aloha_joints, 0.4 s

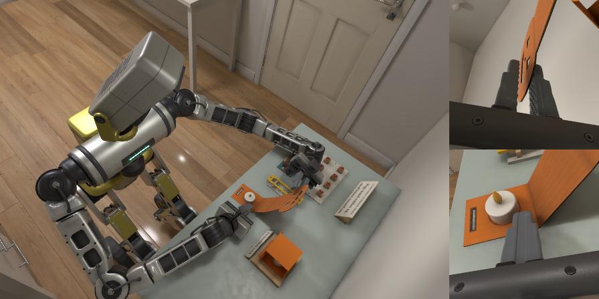R joints 60 13 -72 91 -96 42 -26, 420 175 16, 2 87 -49, 100 -2 0, 0. L joints 39 48 -21 72 -27 77 125, 518 256 166, 19 -95 24, 90 7 -43, 13. Torso joints 266. Base. Camera 604 -254 944, -35 48 -80, 75 66 7
[0.678, 0.829, -0.359, 1.253, -0.479, 1.335, 2.184, 0.12, 1.055, 0.228, -1.264, 1.596, -1.678, 0.741, -0.452, 0.00, 0.266, 0.000, 0.000, 0.000]

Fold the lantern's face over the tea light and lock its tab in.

[0.576, 0.837, -0.267, 1.359, -0.418, 1.360, 2.039, 0.00, 1.055, 0.226, -1.271, 1.589, -1.682, 0.748, -0.449, 0.00, 0.265, 0.000, 0.000, 0.000]
